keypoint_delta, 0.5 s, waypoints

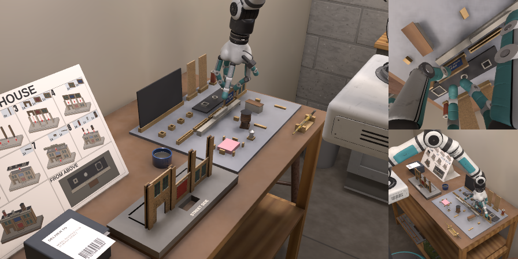R 143 605 1372, -8 100 5, -85 -10 52, 25, tips 0 -20 146, 110 -36 132, 12 17 147, -12 16 147, -113 -36 129. Base. Camera 690, 2 49 87, 100 -4 0

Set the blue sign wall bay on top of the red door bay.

R499515499491499506509501495t500505500i503499497m497495500r503496500l501500501 B500500500
